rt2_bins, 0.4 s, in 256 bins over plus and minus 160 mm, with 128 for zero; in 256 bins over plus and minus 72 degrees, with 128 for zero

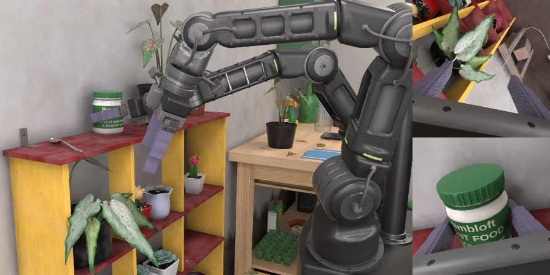R 700 162 330, 96 5 -26, 6 -100 0, 79. L 418 362 299, 45 -1 -89, -57 77 -29, 92. Camera -40 1018 485, 44 -88 -19, -89 -45 1

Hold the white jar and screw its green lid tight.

0 128 129 127 128 128 128 28 128 128 128 128 128 128 41
